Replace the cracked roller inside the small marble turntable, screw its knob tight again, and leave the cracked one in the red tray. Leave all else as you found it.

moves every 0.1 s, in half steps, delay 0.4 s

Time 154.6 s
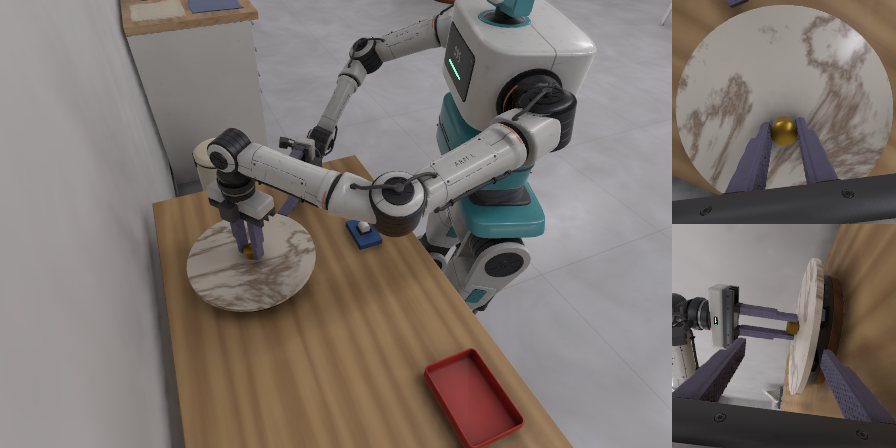C544 R464664438468501405500600501096e519626558 L451671401500600500595500469031e521610375

L502500499502382499500
L502500499502380499500e501516507
L503500500502380499500
L503500500502380499500
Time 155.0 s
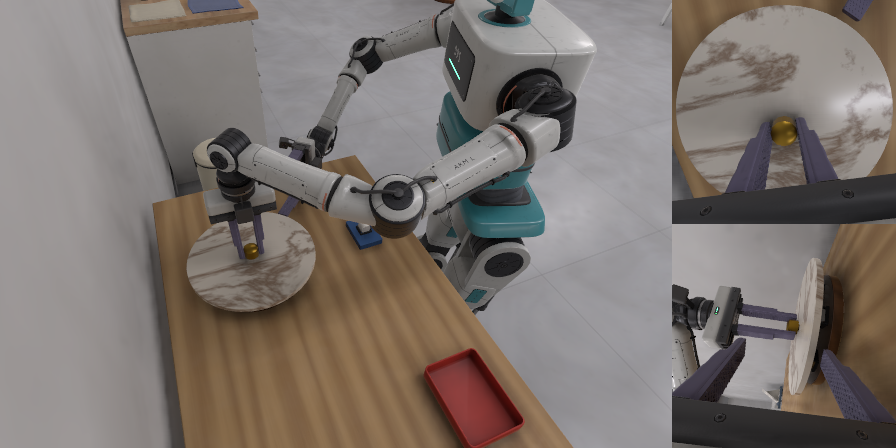C544 R464664438468501405500600501096e519626558 L451671401500600500584500554031e521612375

L503500500502382499500
L503500500502382499500
L503500500502380499500
L501500502503380500500
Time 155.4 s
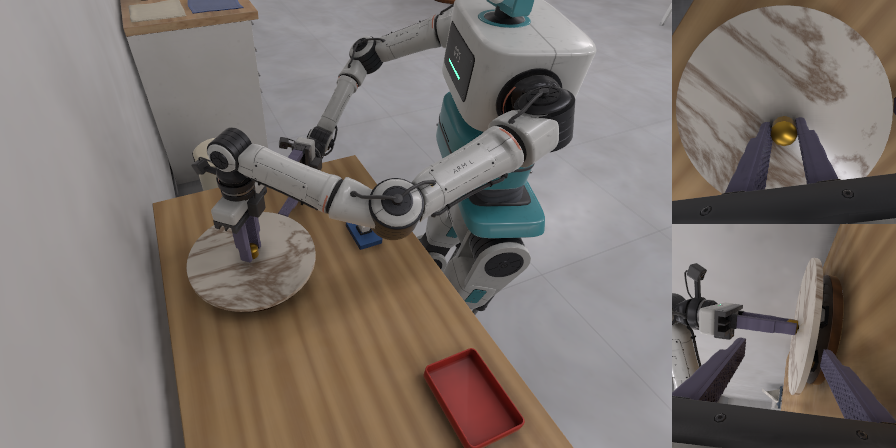C544 R464664438468501405500600501096e519626558 L451671401500600500511501599031e521615377

L501500502503382500500
L501500502503382500500e501518510
L501500502501380502500
L501500502500380500500
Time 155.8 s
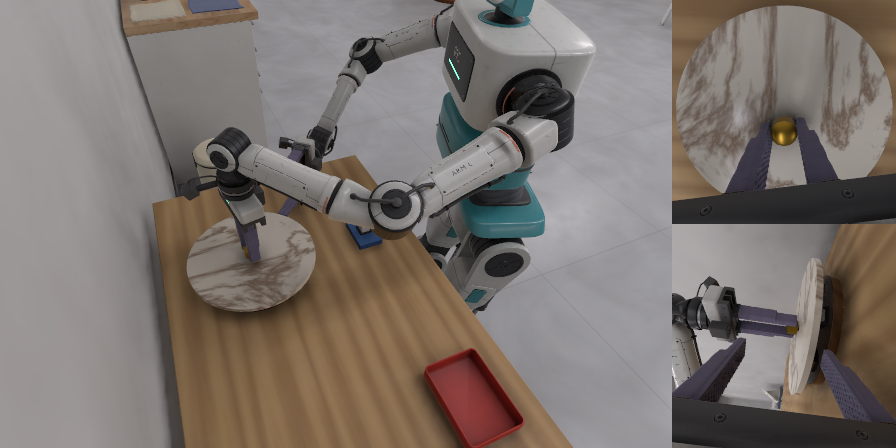C544 R464664438468501405500600501096e519626558 L451671401500600499429501571031e521617378

L501500502500382500500
L500500500500386500500
L500500500500402500500
L500500500500426500500
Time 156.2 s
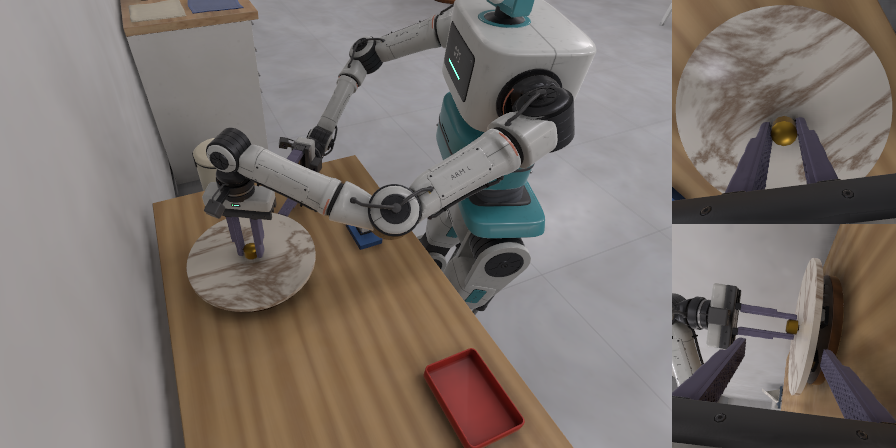C544 R464664438468501405500600501096e519626558 L451670401500600500401500489031e521620381

L500500500500458500500
hold
hold
hold
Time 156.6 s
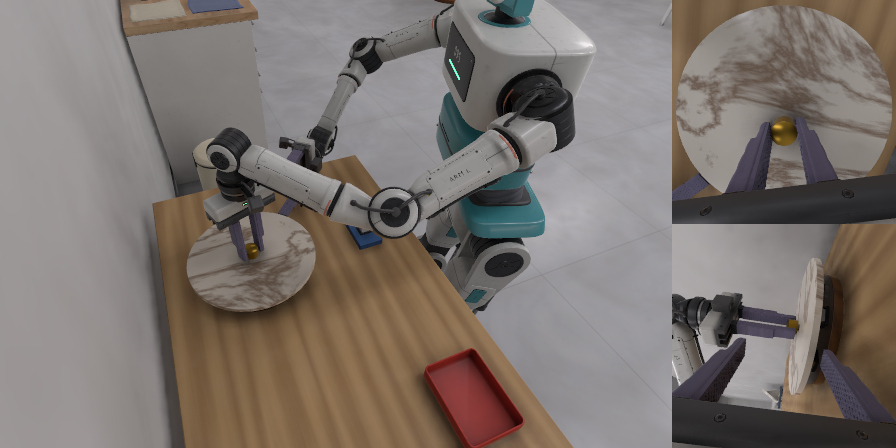C544 R464664438468501405500600501096e519626558 L451670401500600500437500423031e521622382

L500500500500500500510
hold
hold
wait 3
L500500500500516500500
